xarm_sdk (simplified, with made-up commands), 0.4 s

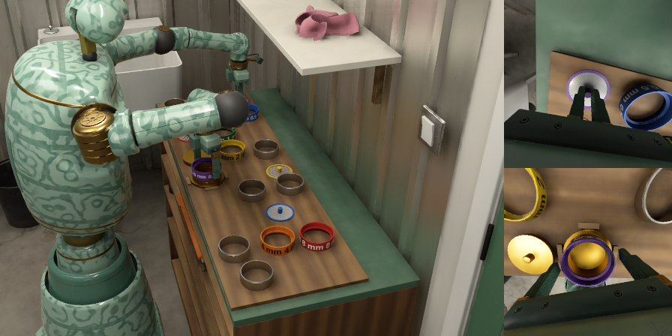R 387 2 60, 1 -1 -100, 26 -96 1, 109. L 615 470 32, -1 0 -100, 2 -100 0, 13. Base. Camera 76 -1545 1076, 23 80 -55, 96 -28 0
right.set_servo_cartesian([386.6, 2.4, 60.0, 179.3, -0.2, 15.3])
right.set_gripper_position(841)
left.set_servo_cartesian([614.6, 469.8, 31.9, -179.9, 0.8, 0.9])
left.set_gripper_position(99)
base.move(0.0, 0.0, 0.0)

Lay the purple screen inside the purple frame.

right.set_servo_cartesian([406.8, -7.8, 93.3, 179.3, -0.2, 15.3])
left.set_servo_cartesian([605.6, 450.2, 66.7, -179.8, 0.8, 0.9])
left.set_gripper_position(0)
base.move(0.2, 0.2, 0.0)
